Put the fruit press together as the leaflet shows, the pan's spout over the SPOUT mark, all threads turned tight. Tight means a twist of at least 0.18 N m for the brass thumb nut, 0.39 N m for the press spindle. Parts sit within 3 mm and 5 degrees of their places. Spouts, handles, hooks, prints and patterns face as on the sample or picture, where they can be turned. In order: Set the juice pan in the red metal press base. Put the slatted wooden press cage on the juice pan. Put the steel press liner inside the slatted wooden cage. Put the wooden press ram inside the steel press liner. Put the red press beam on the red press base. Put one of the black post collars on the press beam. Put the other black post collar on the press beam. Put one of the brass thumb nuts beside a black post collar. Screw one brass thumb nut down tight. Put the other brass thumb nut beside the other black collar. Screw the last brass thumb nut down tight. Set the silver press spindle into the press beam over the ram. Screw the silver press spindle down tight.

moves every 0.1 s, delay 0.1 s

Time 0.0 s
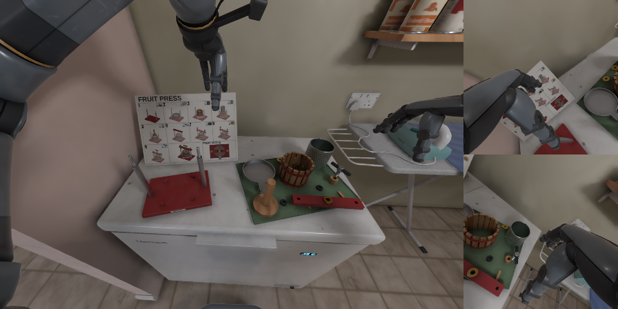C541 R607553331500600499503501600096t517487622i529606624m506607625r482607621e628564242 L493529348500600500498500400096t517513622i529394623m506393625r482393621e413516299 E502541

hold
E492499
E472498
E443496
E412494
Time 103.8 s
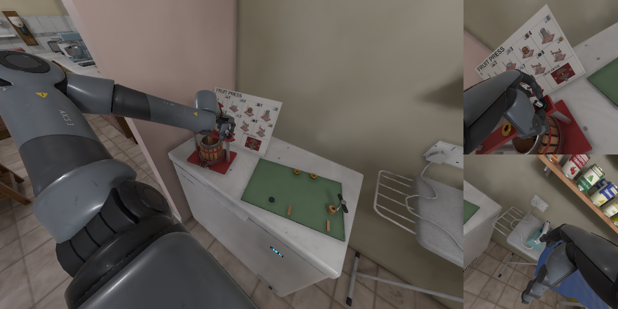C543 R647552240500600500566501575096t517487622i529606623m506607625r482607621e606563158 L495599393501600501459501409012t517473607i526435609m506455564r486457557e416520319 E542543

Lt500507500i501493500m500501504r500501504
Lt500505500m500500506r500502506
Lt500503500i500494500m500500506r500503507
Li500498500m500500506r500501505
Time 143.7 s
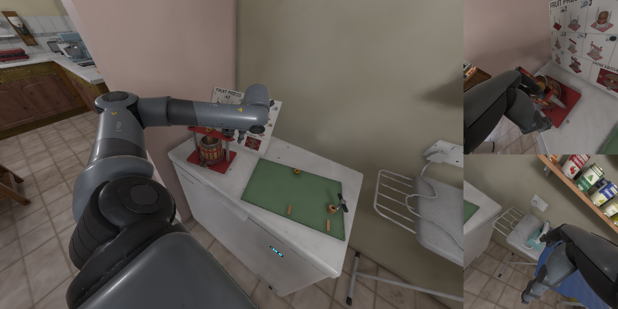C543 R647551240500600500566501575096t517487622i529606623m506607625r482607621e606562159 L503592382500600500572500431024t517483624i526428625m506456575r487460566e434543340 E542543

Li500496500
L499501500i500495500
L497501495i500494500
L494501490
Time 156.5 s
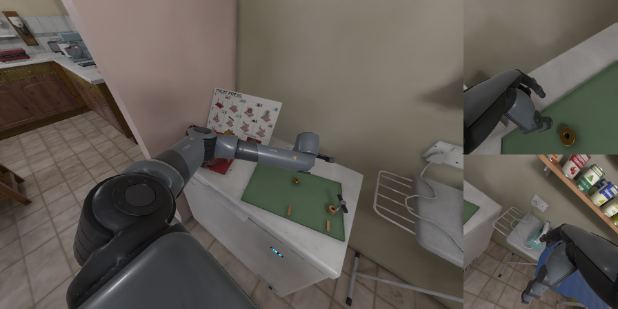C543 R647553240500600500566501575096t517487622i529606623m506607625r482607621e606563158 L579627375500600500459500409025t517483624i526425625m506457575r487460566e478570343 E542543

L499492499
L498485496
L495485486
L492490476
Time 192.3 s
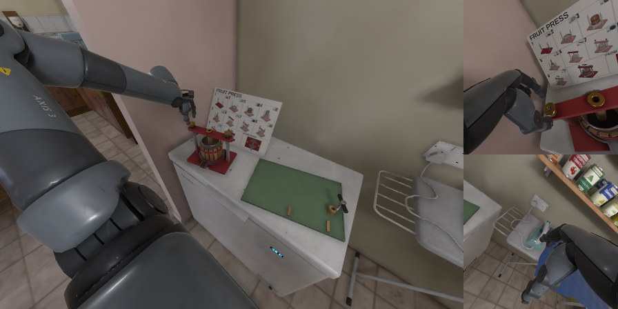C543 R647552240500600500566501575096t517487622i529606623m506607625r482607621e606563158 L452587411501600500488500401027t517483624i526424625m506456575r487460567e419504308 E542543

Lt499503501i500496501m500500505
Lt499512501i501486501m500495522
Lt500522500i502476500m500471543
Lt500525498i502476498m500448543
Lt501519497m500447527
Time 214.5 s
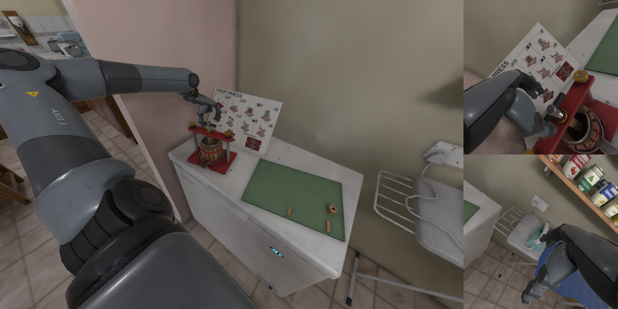C543 R647552240500600500566501575096t517487622i529606623m506607625r482607621e606563158 L475589408501600500423500437066t519496624i527414625m506414624r487459567e416519317 E542543

Lt498500500i500503500m500503500
L499500498i499508500m500508500
L498500495t500499500i499512500m500512500
L498499493t500499500i499512500m500512500
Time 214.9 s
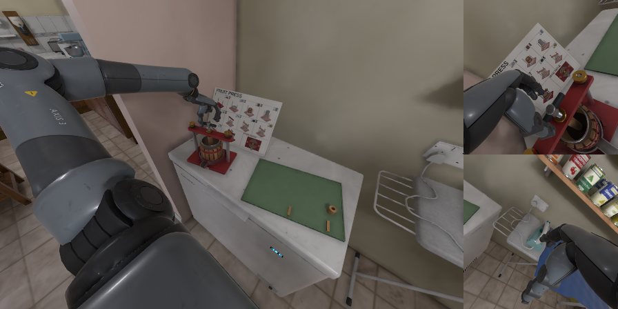C543 R647552240500600500566501575096t517487622i529606623m506607625r482607621e606563158 L475589407500600500423501437061t516496624i527419625m506419625r487459567e415519317 E542543

L499499492t500497500i500500499m500500499
L499499493t501489500i500501499m500501499r500500499
L498499494t500495500i500503500m500504500r500501500
L498500493t500492500i500504501m500504501
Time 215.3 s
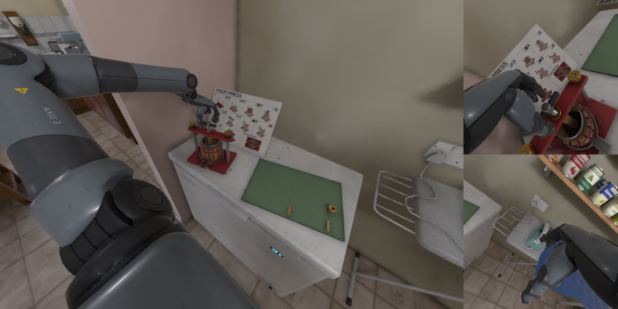C543 R647552240500600500566501575096t517487622i529606623m506607625r482607621e606563159 L474588405500600501423501437049t517490624i526425624m506424624r487459566e415516315 E542543

L498500494499501500500t500491500i500503501m500504501r500500501
L499499497500508500500t500497500i500501500m500501500
L500500499500515500500t500491499i500505499m500505499r500499499
L500500500500518500500t500498500i500501500m500501500r500500499
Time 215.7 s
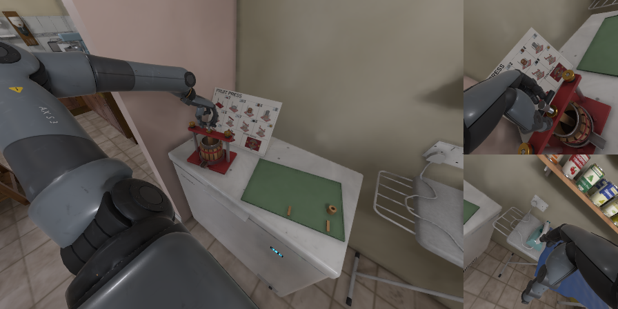C543 R647552240500600500566501575096t517487622i529606623m506607625r482607621e606563159 L474588402500600500418500443038t517483624i526429625m506429625r487460567e415515314 E542543

L501500501500518500500t500495500r500501500
L501500501500518500500t500499500i500500501m500499500r500500501
L501500500500518500500t500491499i500504499m500504499r500500499
L501499500500515500500t501485497i499509498m500509498r500500497
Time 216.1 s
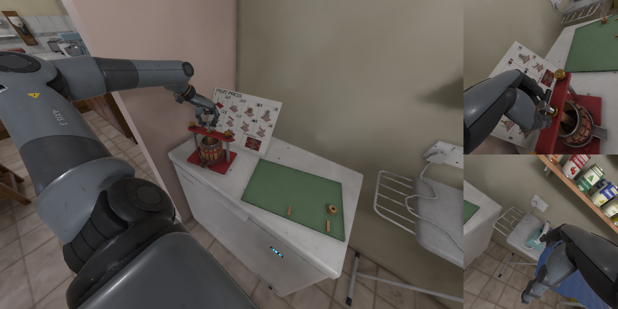C543 R647552240500600500566501575096t517487622i529606623m506607625r482607621e606563158 L474588402500600500405500468033t517479624i526430625m506430624r487460567e415520318 E542543

L500499500500512500500t500497500i500500499m500499500r500500501
L500499500500510500500i500498500m500496501r500500501
L501499500500510500500t499502501
L501499500500510500500i500499500
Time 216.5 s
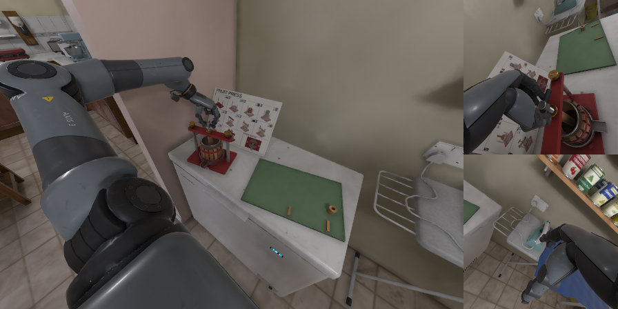C543 R647552240500600500566501575096t517487622i529606623m506607625r482607621e606563158 L474588402500600500401500486029t518476624i526430624m506431624r487460566e417524322 E542543

L500499500500510500500t497500500
L500500500500510500500
L500500500500511500500i500501500
L500499500500511500500
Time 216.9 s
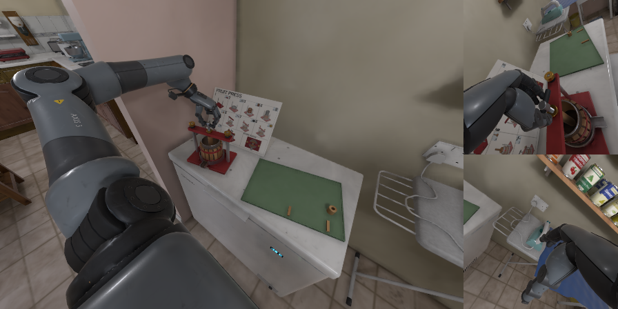C543 R647552240500600500566501575096t517487622i529606623m506607625r482607621e606563158 L474588402500600500400500501031t519477624i526428625m506430625r487460566e418527325 E542543

L501499500500511500500t496499499i500502500
L501499500500511500500
L500499500500510500500t495498499i500503500
L500499500500510500500
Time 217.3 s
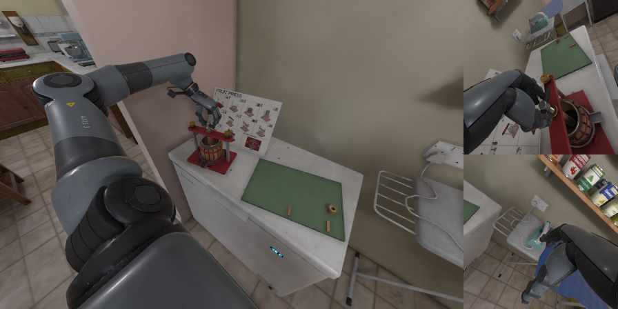C543 R647552240500600500566501575096t517487622i529606623m506607625r482607621e606563158 L475588402500600500401501517032t519478624i526428625m506430625r487460566e421530328 E542543

L500499500500511500500t494497499
L500499500500512500500i500504499
L500499500500511500500
L500499500500508501500t493496499
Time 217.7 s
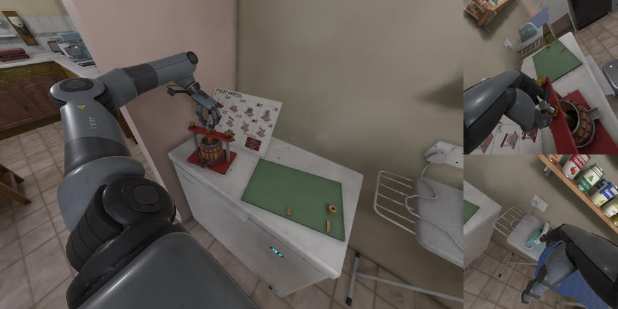C543 R647552240500600500566501575096t517487622i529606623m506607625r482607621e606563158 L475588402501600499405501532032t519478624i526428625m506430625r487460566e423533331 E542543

L500499500500506501500i500505499
L500499500500505500500t492496499
L500499500500505500500t492496499i499506499
L500499500501505500500
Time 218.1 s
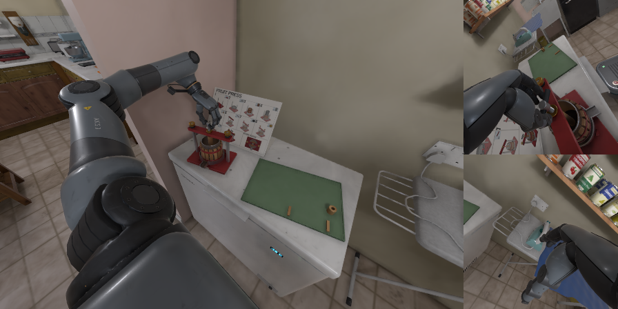C543 R647552240500600500566501575096t517487622i529606623m506607625r482607621e606563158 L475588402500600499408501539032t518477624i526428625m506430625r487460566e425535333 E542543

L500499500501504500500t492495499i499507499
L500499500500504500500t491495499
L500499500500505500500t491495498
L500500500500500500500t490494498i499508498
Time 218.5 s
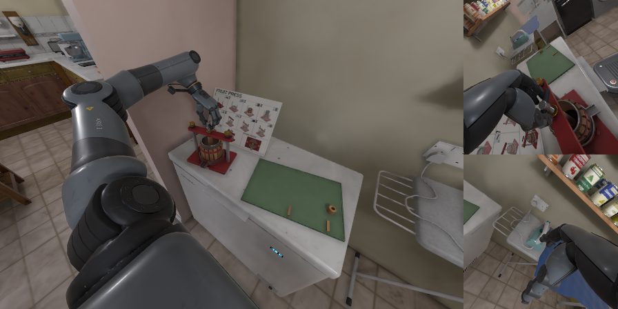C543 R647552240500600500566501575096t517487622i529606623m506607625r482607621e606563159 L475588402500600500409500542033t519478624i526428625m506430625r487460566e426536334 E542543

Li499509498
Lt489494498
Lt490493498i499509498
Lt489493498
Lt489494498i499508498m500498500
L500499500500500500500t488500498i500502499m500493500
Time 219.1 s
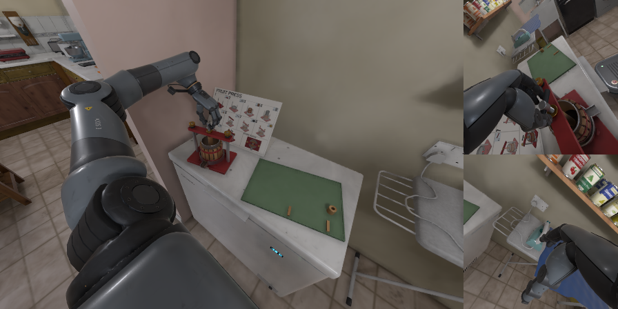C543 R647552240500600500566501575096t517487622i529606623m506607625r482607621e606563159 L475588402500600500408500540032t518478624i526429625m506430625r487460566e425536333 E542543

L500498500500496500500t488507498i501495499m500488500
L500496500500492500500t488512498i501490499m500487500
L500492500500489500500t490512498i501488500
L501481500500489500500t495510498i501490500
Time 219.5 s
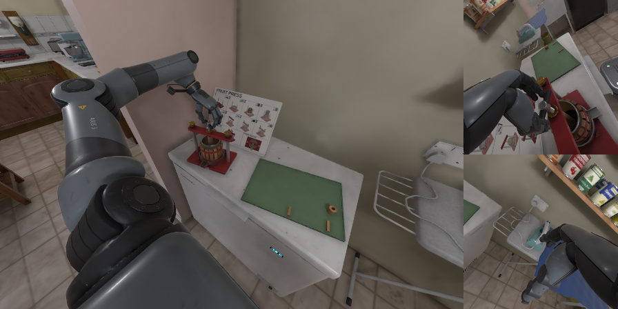C543 R647552240500600500566501575096t517487622i529606623m506607625r482607621e606563158 L475587402500600500405500530051t509487623i526422624m506418625r487460566e424534332 E542543

L501466499500490500500t505505500i500495500
L500460493500489500500t510501501i500499500
L498463484500486500500t510498502
L497472474500484500500
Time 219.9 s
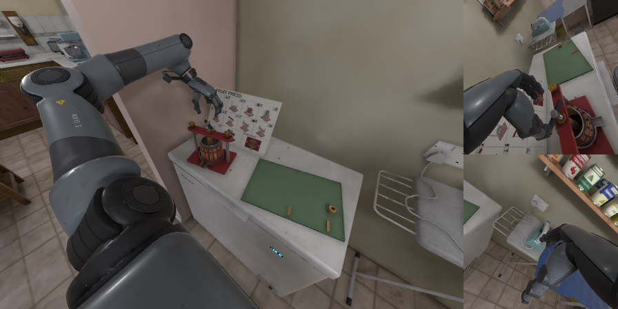C543 R647552240500600499566501575096t517487622i529606623m506607625r482607621e606563158 L475573400500600500401500513062t513493623i527415624m506415625r487460566e420528326 E542543

L496483465499483500500
L496490460499483500500
L497493459500483500500e486472449
L497495462499484500500e486484453
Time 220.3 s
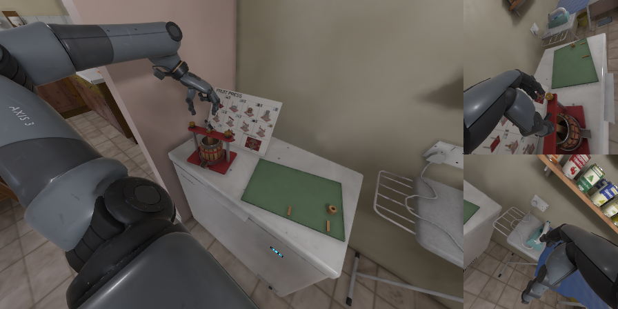C543 R647552240500600499566501575096t517487622i529606623m506607625r482607621e606563159 L474566385500600500401500487060t517491624i527415624m506415625r487460566e413512309 E542543

L497496466499486499500e488493458
L497497473499489499500e491497467
L498497482499492500500e494500477
L499498491e497500488
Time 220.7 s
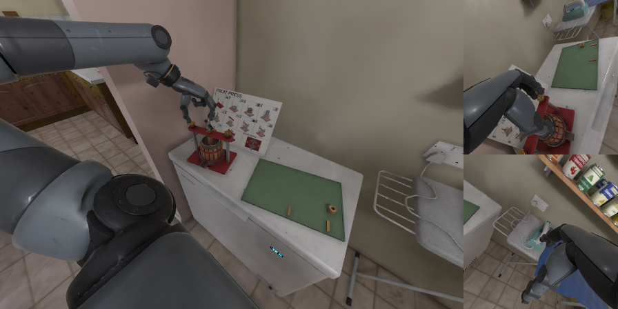C543 R647552240500600500566501575096t517487622i529606623m506607625r482607621e606563159 L472563372501600500406501467060t517491624i527415624m506415625r487460566e408507290 E542543

L500500497500499500500e499500496
hold
hold
L500500500
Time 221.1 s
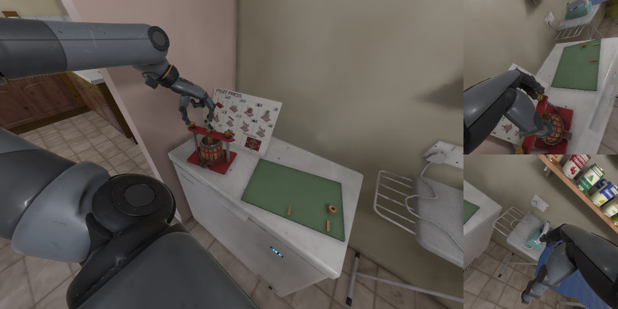C543 R647552240500600500566501575096t517487622i529606623m506607625r482607621e606563158 L472563370501600500406501465060t517491624i527415624m506415625r487460566e407507286 E542543

hold
hold
hold
hold
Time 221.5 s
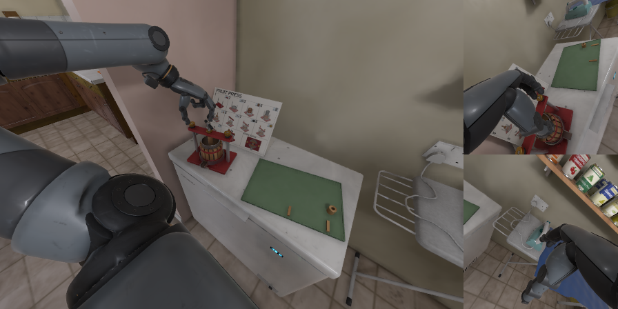C543 R647552240500600500566501575096t517487622i529606623m506607625r482607621e606563158 L472563370501600500406501465060t517491624i527415624m506415625r487460566e407507287 E542543

hold
hold
hold
hold
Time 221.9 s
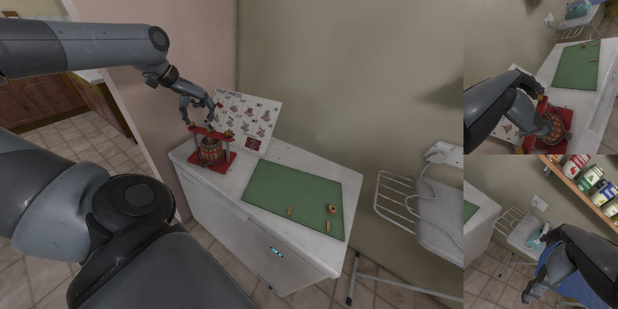C543 R647552240500600500566501575096t517487622i529606623m506607625r482607621e606563158 L472563370501600500406501465060t517491624i527415624m506415625r487460566e407507286 E542543

done
